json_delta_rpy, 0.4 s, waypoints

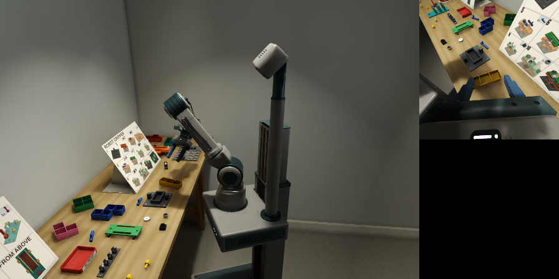R 284 -308 145, 59 41 -69, 57 -82 0, 68. Base. Camera 416 1083 771, -22 -91 -35, -97 24 -2

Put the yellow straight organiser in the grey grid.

{"arm": {"position": {"x": 18.4, "y": 33.5, "z": -77.4}, "rotation": {"roll": 0.8, "pitch": -1.2, "yaw": 14.5}}}
